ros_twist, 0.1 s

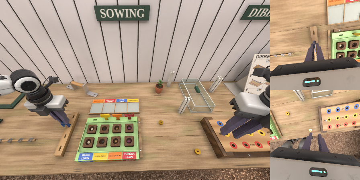R 299 -330 195, 0 0 -100, -28 -96 0, 27. L 404 347 80, 0 0 -100, 4 -100 0, 10. Base. Head 0 46. Camera 151 0 560, 69 0 -72, 0 -100 0

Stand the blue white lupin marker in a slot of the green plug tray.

right_twist: {linear: {x: 0.000, y: 0.000, z: 0.000}, angular: {x: 0.00, y: 0.00, z: 0.00}}
right_gripper: {position: 0.027}
left_twist: {linear: {x: 0.000, y: 0.000, z: 0.000}, angular: {x: 0.00, y: 0.00, z: 0.00}}
left_gripper: {position: 0.000}
cmd_vel: {linear: {x: 0.000, y: 0.000}, angular: {z: 0.00}}
head: {pan: 0.00, tilt: 0.00}
